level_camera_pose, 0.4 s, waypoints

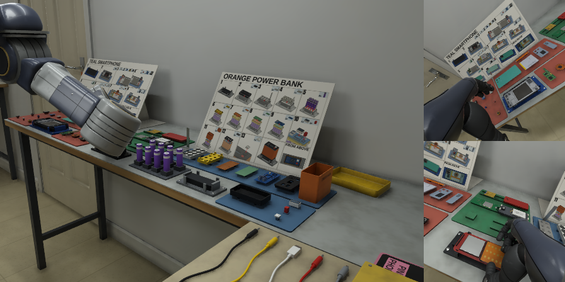R -316 352 1091, -29 91 28, 64 -3 77, 28, tips 16 17 107, 16 76 107, 6 44 73, -10 41 63, -22 39 59. L -773 148 1336, 0 100 0, -64 0 -76, 96, tips 15 12 123, 21 -106 124, 4 -106 125, -13 -107 122, -28 -104 102. Base. Camera 385, 1 29 96, 100 -3 0
R421588523471591528564497577028t500500500i500500500m500500500r500500500l500500500 L307537584500600500436500424096t500500500i500500500m500500500r500500500l500500500 B500500500

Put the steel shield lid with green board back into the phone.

R421587523471592527564498577024t501505499i501496500r500499503
